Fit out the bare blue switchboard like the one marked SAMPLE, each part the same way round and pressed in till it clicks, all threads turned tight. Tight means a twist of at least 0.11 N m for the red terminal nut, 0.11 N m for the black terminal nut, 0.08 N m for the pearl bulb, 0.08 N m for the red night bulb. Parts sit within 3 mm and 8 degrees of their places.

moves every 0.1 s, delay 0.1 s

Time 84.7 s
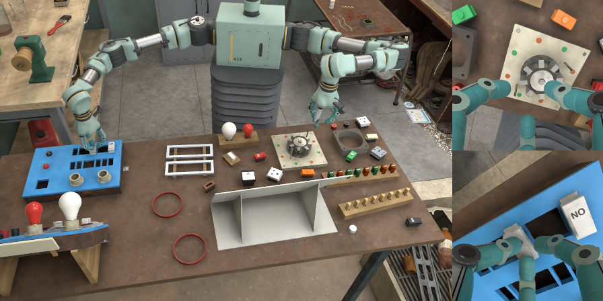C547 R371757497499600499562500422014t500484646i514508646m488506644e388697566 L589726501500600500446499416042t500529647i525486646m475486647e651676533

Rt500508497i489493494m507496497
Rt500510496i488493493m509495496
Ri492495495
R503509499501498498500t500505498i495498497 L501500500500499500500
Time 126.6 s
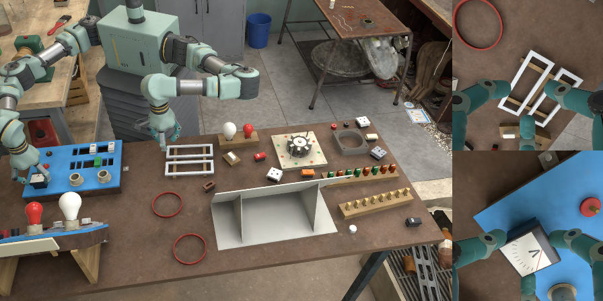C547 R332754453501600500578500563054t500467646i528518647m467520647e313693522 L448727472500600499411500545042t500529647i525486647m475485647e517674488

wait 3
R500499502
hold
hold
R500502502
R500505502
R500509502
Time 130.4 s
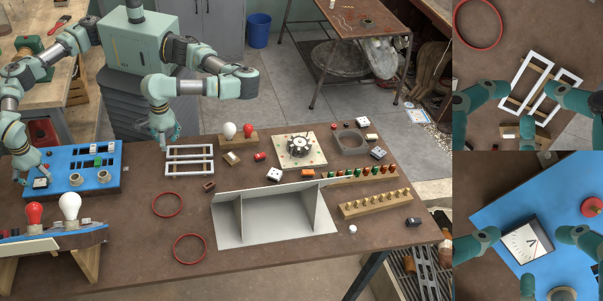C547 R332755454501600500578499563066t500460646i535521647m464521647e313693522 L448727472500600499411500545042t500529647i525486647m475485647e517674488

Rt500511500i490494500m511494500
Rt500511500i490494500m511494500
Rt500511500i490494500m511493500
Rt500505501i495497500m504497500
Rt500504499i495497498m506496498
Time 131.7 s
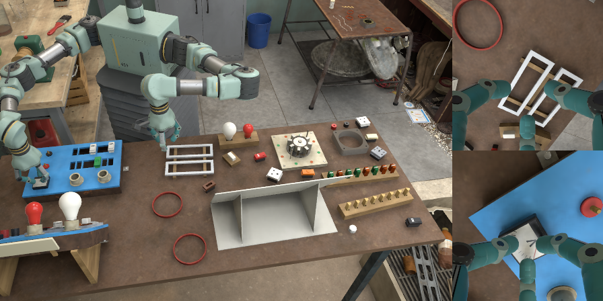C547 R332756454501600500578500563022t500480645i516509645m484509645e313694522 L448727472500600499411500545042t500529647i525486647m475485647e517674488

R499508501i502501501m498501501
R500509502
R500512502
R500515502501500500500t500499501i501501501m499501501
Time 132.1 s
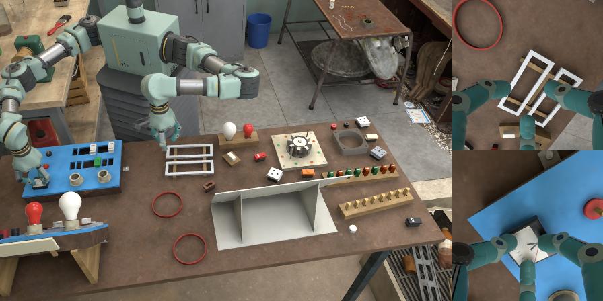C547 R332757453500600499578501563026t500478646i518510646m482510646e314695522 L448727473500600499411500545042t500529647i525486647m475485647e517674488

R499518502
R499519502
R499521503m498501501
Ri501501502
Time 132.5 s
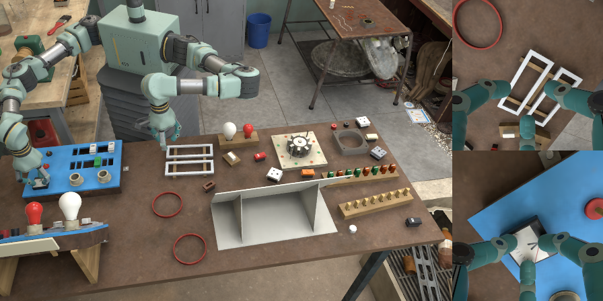C547 R332757453500600499578501562026t500479646i519511646m482511646e315695522 L448726473500600499411500545042t500529647i525486647m475485647e516674487

Rm498501502
R500521503t500501500i498499500m502499500
Rt500506498i493496497m507495497
Rt500510496i488493494m512492494
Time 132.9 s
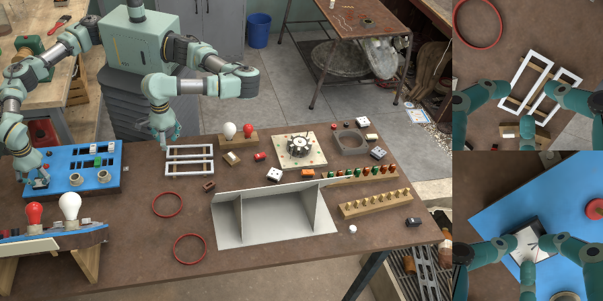C547 R332757453499600499578501562026t500479645i518511645m482511645e315695521 L448727473500600499411500545042t500529647i525486647m475485647e516674487

Ri488493495
R502517505t500506498m507495497
R505509507503499498500t500499502i502501501m498501501
R506498508503497498500t500491505i511506505m489507505
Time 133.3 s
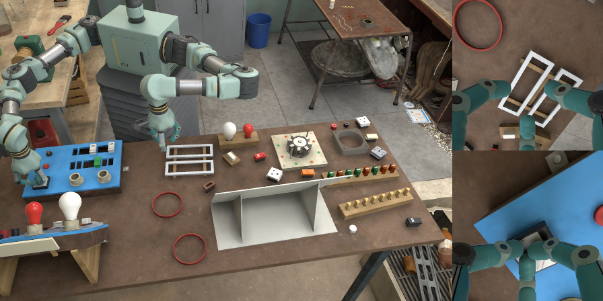C547 R331759452498600498578503562005t500486641i508505641m492504641e314695522 L448727472500600499411500545042t500529647i525486647m475485647e516674487

R505481507503496498500t500486506i517509506m483510506
R503464505502494498500t500487505i514508505m485509505
R500445502501494499500t500489502i509506502
R498433503501494499500t500496501i504503501
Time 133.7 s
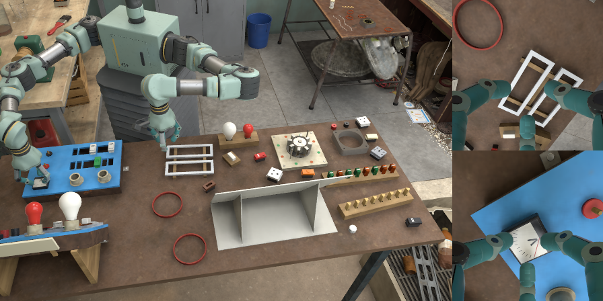C547 R332751453499600500575500566040t500471647i523513647m476514647e314690522 L448727472500600499411500545042t500529647i525486647m475485647e517674488

R497430510501494499500t500500499i502501500e500460503
R495433520500494499500t500502500
R490444537500494500500
R484458555500494500500
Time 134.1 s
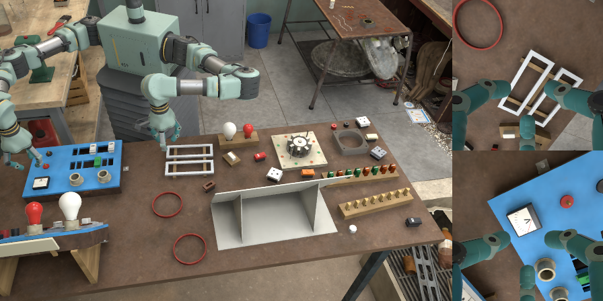C547 R331730458500600500570500571042t500471647i525515647m475514647e310677525 L448727472499600499411500545042t500529647i525486647m475485647e517674488

R480474570501494500500
R478486579501494499500
R477493584501493499500
R477497585501493499500
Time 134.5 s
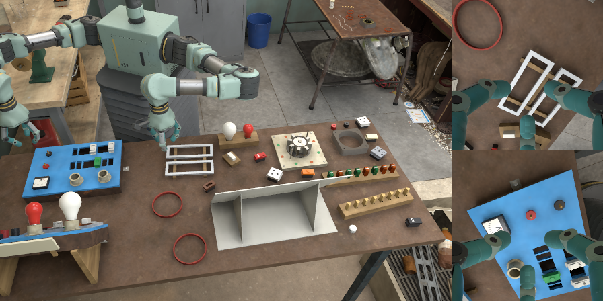C547 R325724479500600500565500576042t500471647i525515647m475514647e293674542 L448727472500600499411500545042t500529647i525486647m475485647e517674488

R477498586501494499500
R477499585501494500500
R478499584501494500500
R479500580501494500500
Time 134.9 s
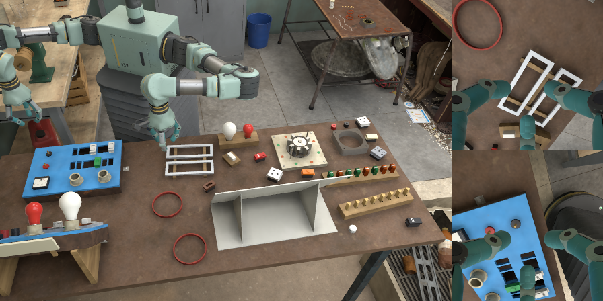C547 R318723505500600500560500580042t500471647i525515647m475514647e280675563 L448727472500600499411500545042t500529647i525486647m475485647e517674488

R483504568501494499500
R487507552502495499500
R492506532
R497504517
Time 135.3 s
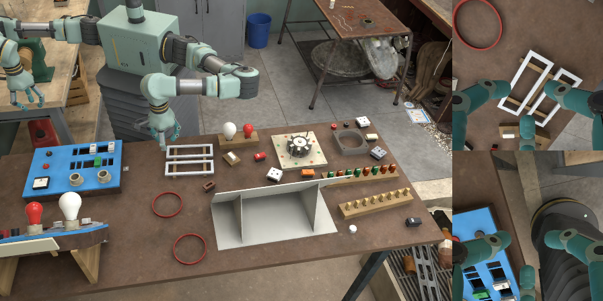C547 R313725523501600501556499583042t500471647i525515647m475514647e274677580 L448726473500600499411500545042t500529647i525486647m475485647e516674488

R499501507
hold
hold
hold
hold
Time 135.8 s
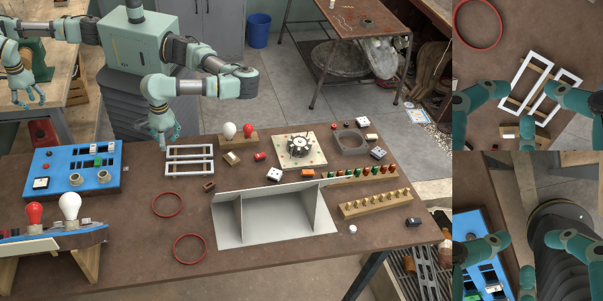C547 R313726525501600502555498583042t500471647i525515647m475514647e273678581 L448727472500600499411500545042t500529647i525486647m475485647e516674488

hold
R501499500
hold
hold
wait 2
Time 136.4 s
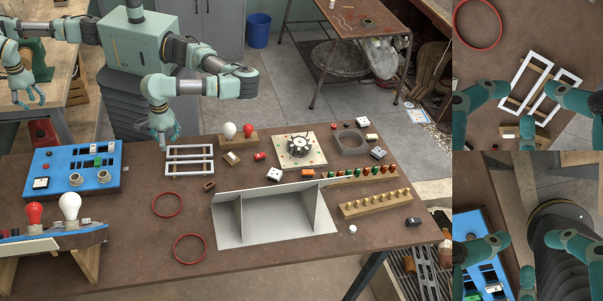C547 R313726524501600502555498583042t500471647i525515647m475514647e274678581 L448727472500600499411500545042t500529647i525486647m475485647e516674488

B499503503
B496512512
B491524525
B486537538
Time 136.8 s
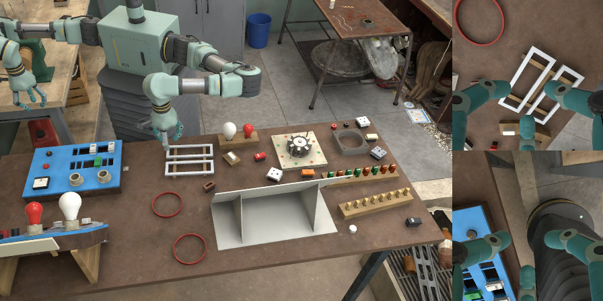C547 R318726521502600502552497585042t500471647i525515647m475514647e279678576 L455726474501600499409501542042t500529647i525486647m475485647e525674491

B482547549
B479555556
L502499502500500500500 B477558561
L498498502 B477559562
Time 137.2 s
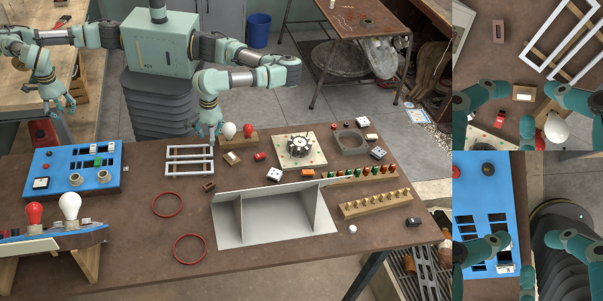C547 R357725507500600502538498592042t500471647i525515647m475514647e306677555 L499727482500600499404500527042t500529647i525486647m475485647e563674511

B477556559
B480551553
B483543545
R497500500 B488532534
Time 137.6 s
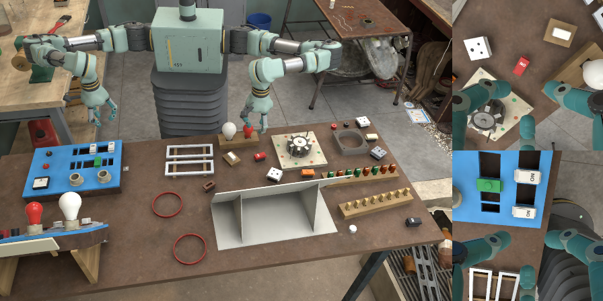C547 R394725500500600502523498597042t500471647i525515647m475514647e336678539 L538727497500600499401500511042t500529647i525486647m475485647e596673535

B493520521
B497509510
B500509510
B501519519
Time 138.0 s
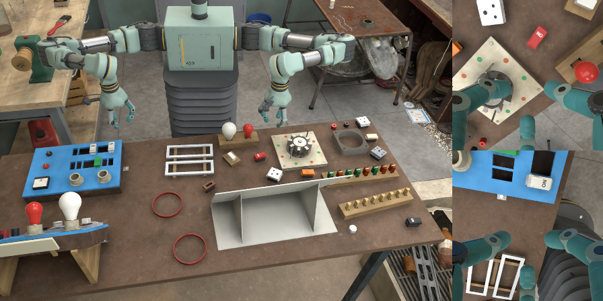C547 R403726498500600502519498598042t500471647i525515647m475514647e345678535 L547726502501600499400501507042t500529647i525486647m475485647e605673542

B502534532
B501546543
B501554552
B501559558
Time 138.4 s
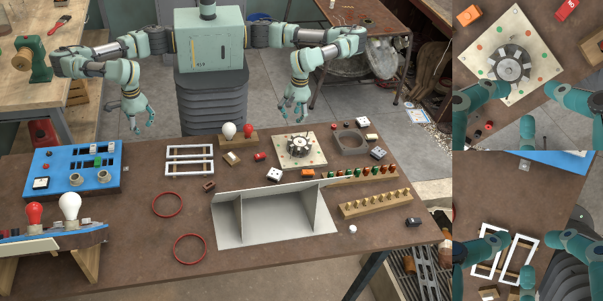C547 R435725490500600502507498600042t500471647i525515647m475514647e373677519 L577727512500600500400500495042t500529647i525486647m475485647e629674560

B501562560
B500560559
B500556555
B501549548
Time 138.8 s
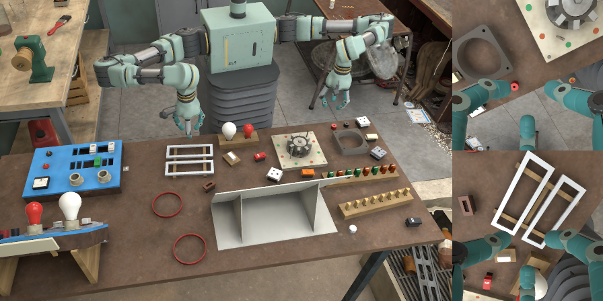C547 R478725486499600502490498599042t500471647i525515647m475514647e412678505 L615727532500600500403500478042t500529647i525486647m475485647e658674587

B501540539
B501528528
B501515515
hold
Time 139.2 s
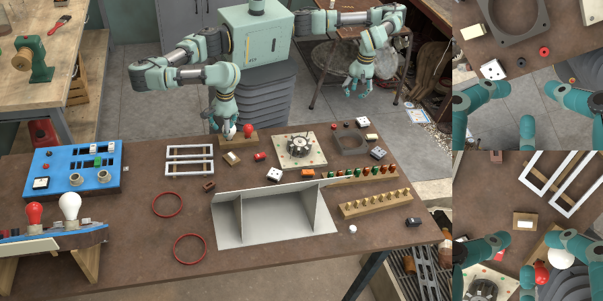C547 R502725488498600502481498598042t500471647i525515647m475514647e432678500 L634727545500600499405500469042t500529647i525486647m475485647e671673603

hold
hold
hold
hold
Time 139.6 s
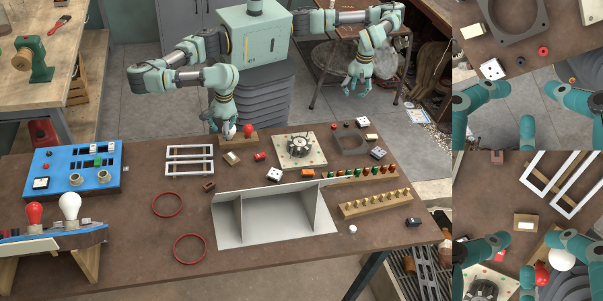C547 R500726487499600502481498598042t500471647i525515647m475514647e433678500 L632726544501600500405501469042t500529647i525486647m475485647e671674603

R503498502499500500500
hold
R498499501
hold
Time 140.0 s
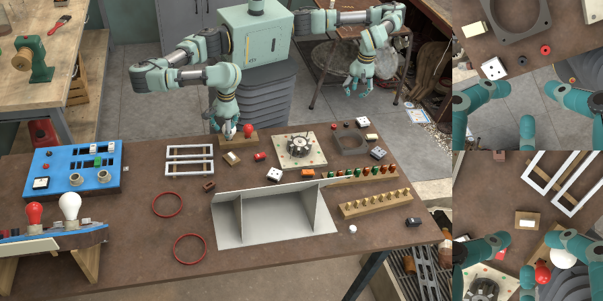C547 R501726487499600502481498598042t500471647i525515647m475514647e433678500 L633727545500600500405500469042t500529647i525486647m475485647e671674603

hold
hold
hold
R509505503500488500500
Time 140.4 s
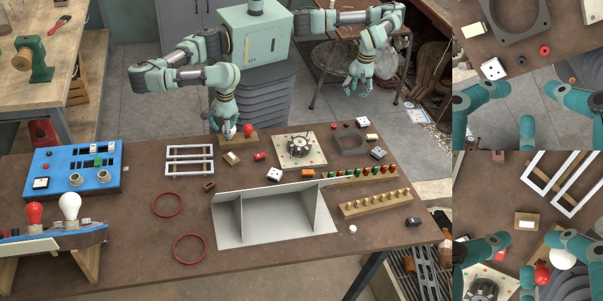C547 R500726487499600501481498598042t500471647i525515647m475514647e432678500 L633727545501600500405500469042t500529647i525486647m475485647e671674603

R519512505500476500500
R532521508500460499500
R541527510500450499500
R547531512500443499500
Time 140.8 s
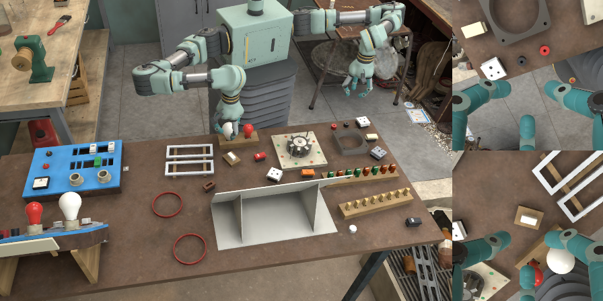C547 R508731489499600501450498586042t500471647i525515647m475514647e439679496 L633727544501600500405500469042t500529647i525486647m475485647e671674603

R549533512499439499500
R550533512499438499500
R549533513500438499500
R548533512500438499500
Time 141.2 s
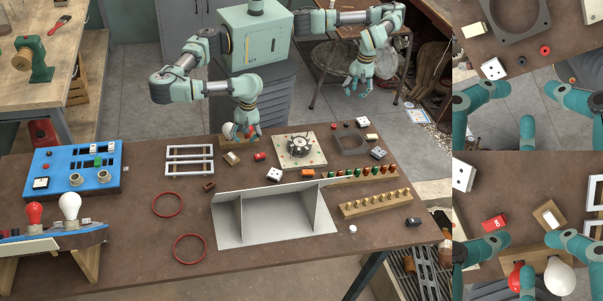C547 R523741492499600500408499538042t500471647i525514647m475514647e454681489 L633727545501600500405500469042t500529647i525486647m475485647e671674603

R545534512500438499500
R538537510500441499500
R530539508500446499500
R519537505500461499500
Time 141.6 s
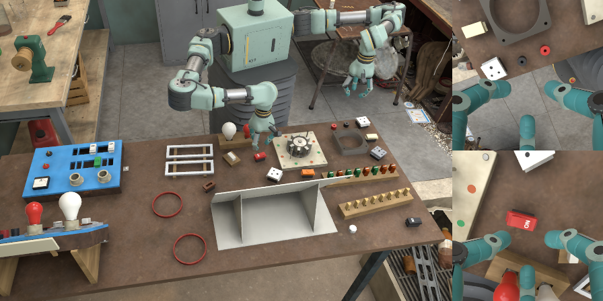C547 R536753495499600500403499476042t500471647i525514647m475514647e468685485 L633727545501600500405500469042t500529647i525486647m475485647e671674603

R509531503500477499500
R502521502500489499500
hold
R499504501
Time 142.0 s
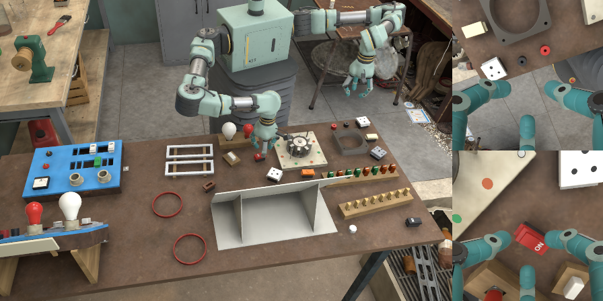C547 R539761495499600500410500456042t500471647i525514647m475514647e471689485 L633727545500600500405500469042t500529647i525486647m475485647e671674603

hold
hold
hold
R498501500499506499500
R497504501499510499500
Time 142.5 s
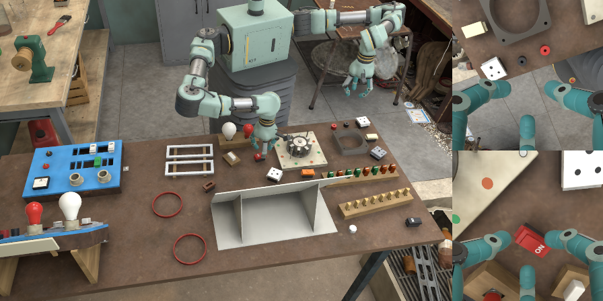C547 R539761495500600500410500456042t500471647i525514647m475514647e471689485 L633727545500600500405500469042t500529647i525486647m475485647e671674603

R497510501499510499500
R498514501500507500500
R499515501
R499513501
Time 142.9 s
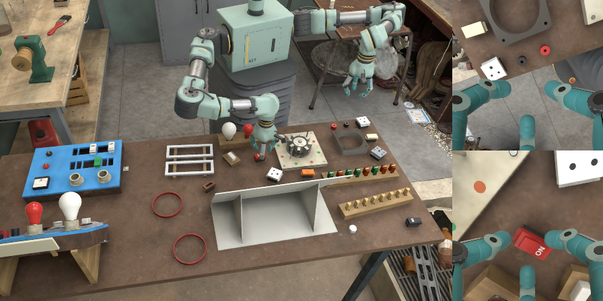C547 R538765495500600500407500464042t500471647i525514647m475514647e470692485 L633727545500600500405500469042t500529647i525486647m475485647e671674603

R499508500
hold
R499501501
hold
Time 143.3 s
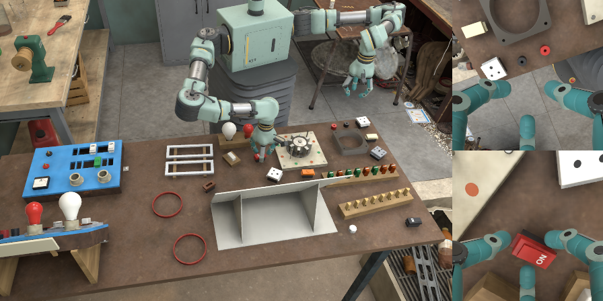C547 R538768495500600500406500465042t500471647i525514647m475514647e470694485 L633727545500600500405500469042t500529647i525486647m475485647e671674603

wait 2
Rt500506500i496498500m505497500
hold
Rt500506500i496498500m505497500
Rt500506500i496498500m505497500
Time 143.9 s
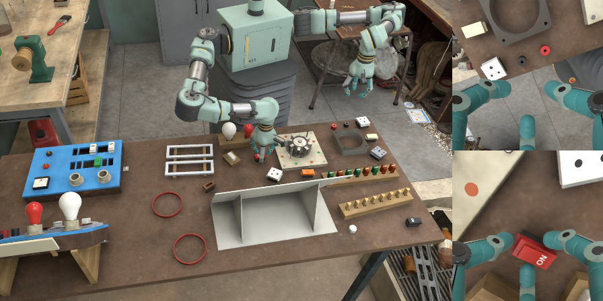C547 R538768495500600500406500465033t500476647i522513647m479512647e470694485 L633727545500600500405500469042t500529647i525486647m475485647e671674603

Rt500506500i496498500m505497500
Rt500506500i496497500m505497500
Rt500506500i496497500m505497500
Rt500503499i497498499m504498498
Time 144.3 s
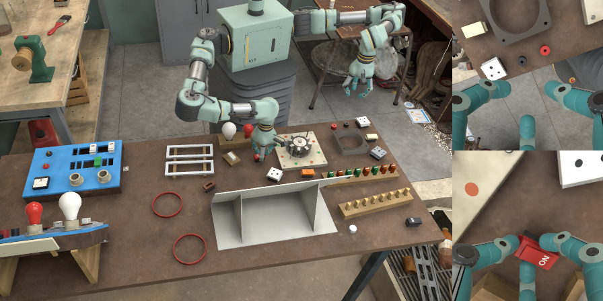C547 R538768495500600500406500465024t500482647i519511647m483510648e470694485 L633727545500600500405500469042t500529647i525486647m475485647e671674603

Rt500506497i491496496m509495495
Rt500509494i486493492m514492491
R499494501500501500500t500510494i485493492m515492491 L505504496500496500500
R499485501500504500500t500509495i486493493m514493492 L515513488500489500500
